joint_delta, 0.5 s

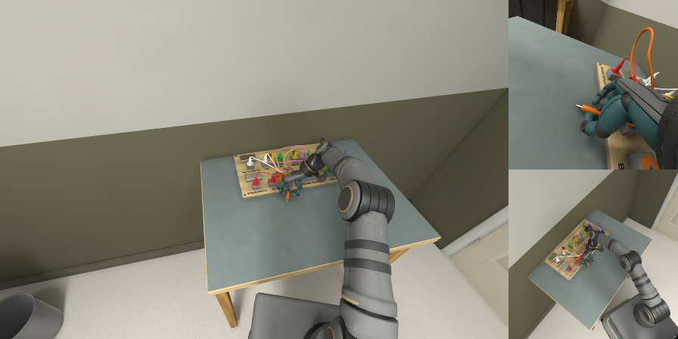R joints 7 62 13 57 27 79 -87, 526 112 11, -35 2 -94, 7 100 0, 10, tips 14 23 91, 14 55 92, 5 36 62. Torso joints 541. Base. Camera 20 171 655, 69 10 -71, 15 -99 0

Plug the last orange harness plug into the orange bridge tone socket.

R498516500489499496497501t500500500i500500500m500500500 B500500500
